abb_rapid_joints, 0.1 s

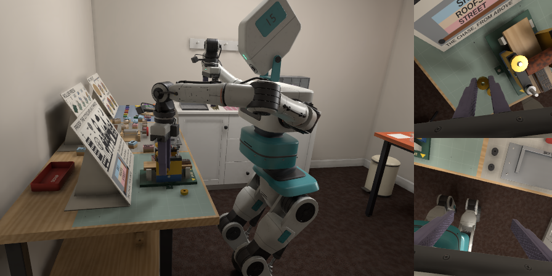R joints 138 57 -90 125 -44 106 -105, 261 -216 1082, 0 0 -100, 0 -100 0, 128. L joints 113 32 -112 77 112 -86 13, 543 209 935, -1 0 -100, -46 -89 0, 25. Torso joints 282. Base. Camera 676 1054 1327, -30 -90 -31, -95 29 5
T_ROB_R: MoveAbsJ [137.9,56.6,-89.9,125.3,-44.2,105.6,-104.6], vmax, fine, tool0;
T_ROB_R: g_MoveTo 128.0;
T_ROB_L: MoveAbsJ [113.2,31.7,-112.0,76.6,111.5,-86.2,12.6], vmax, fine, tool0;
T_ROB_L: g_MoveTo 24.9;
Set_torso [282.5];
Set_base [0.0,0.0,0.0];

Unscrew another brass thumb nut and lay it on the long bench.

T_ROB_R: MoveAbsJ [137.9,56.7,-89.9,125.3,-44.1,105.6,-104.5], vmax, fine, tool0;
T_ROB_L: MoveAbsJ [109.6,33.4,-111.9,77.7,108.3,-83.2,-6.3], vmax, fine, tool0;
T_ROB_L: g_MoveTo 0.0;
